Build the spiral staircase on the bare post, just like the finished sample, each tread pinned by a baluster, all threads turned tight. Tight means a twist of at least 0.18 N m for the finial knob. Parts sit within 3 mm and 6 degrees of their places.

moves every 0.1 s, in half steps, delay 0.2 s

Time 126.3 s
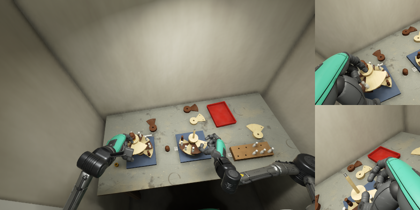C552 R530673326441558556569500572012t518528606i518566608m507543574r490541564l478540558e622671290 L453651310526597503511500401042t515492624i515414625m506456574r490460566l478461559e408638214

Rl501500501
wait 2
Rt500499502i499501502
Rt500493509i497509510
Rt500482517i497524517
Rt499469516i498532514
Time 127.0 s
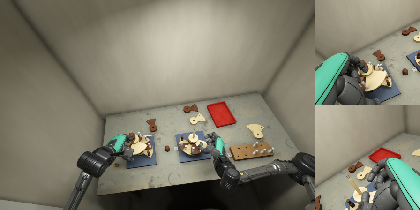C552 R530672327441558556569500572012t518528606i518566609m507543574r490541566l479539560e620670291 L453651310526597503511500401042t515492624i515414625m506456574r490460566l478461559e408638214

Rt498471509i500526505
Rt499477500i501513499
Rt499489498i501506498
Rt499495498
hold
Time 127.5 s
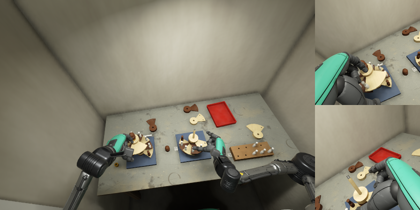C552 R530672327441558556569500572063t516493625i515599626m507543574r490541566l479539560e620670291 L453651310526597503511500401042t515492624i515414625m506456574r490460566l478461559e408638214

hold
hold
hold
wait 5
R514506518500496500500t500506502i500498501
R528514537498492498500t500514502i500493501
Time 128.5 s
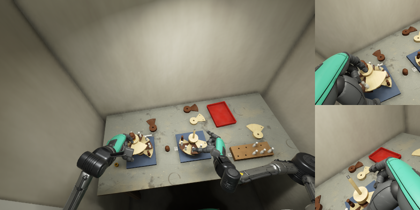C552 R530672327441558556569500572070t515488623i515603625m507543574r490541566l479539560e620670291 L453651310526597503511500401042t515492624i515414625m506456574r490460566l478461559e408638214

R546522555496490496500t500517501i500488500
R555528568496488496500i500489500e577476458
R558534579496486496500t500504500i500490500e573472458
R553536584497484494500t500504500i500495500e556474464
R539538591495484493500t500506500
